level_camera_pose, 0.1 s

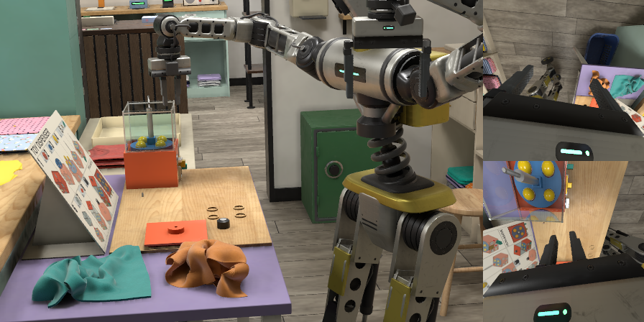R -211 429 2163, 0 100 0, 96 0 30, 24. L 234 254 1306, 0 100 0, -100 0 7, 110. Base. Camera 697, -1 27 96, 100 4 0
R447607791500600500596500530024 L559563577500600500400500507110 B500500500

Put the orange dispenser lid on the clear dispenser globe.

R448612778500600500590500543024
